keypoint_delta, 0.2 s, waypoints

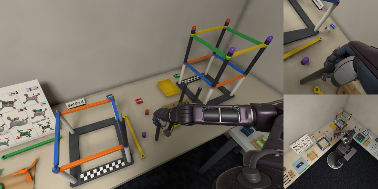R 78 566 336, -1 100 0, -63 0 78, 13, tips 13 25 104, 21 50 105, 6 52 105, -8 34 53, -17 33 47. Base. Head -23 47. Camera 1481, 0 73 68, 100 0 0

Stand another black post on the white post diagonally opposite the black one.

R499472501492501509508501489t502516495i498493497m500492497r500500499l500500498 E500501
